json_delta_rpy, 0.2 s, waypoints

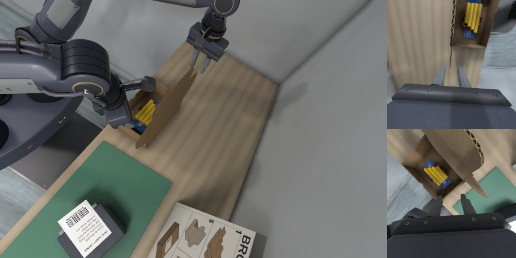R 468 124 980, 9 23 -97, 77 -63 -7, 45. L 540 396 1012, 0 -4 -100, -100 4 0, 29. Base. Camera 651 -56 1461, -2 47 -88, 84 48 24

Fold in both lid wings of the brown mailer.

{"right": {"position": {"x": 3.5, "y": -19.3, "z": 13.8}, "rotation": {"roll": 1.6, "pitch": -1.9, "yaw": 9.0}}, "left": {"position": {"x": 0.1, "y": 0.2, "z": -0.1}, "rotation": {"roll": 0.1, "pitch": -0.1, "yaw": 0.0}}, "base": {"forward": 0.0, "left": -0.4, "turn_left": 0.0}}
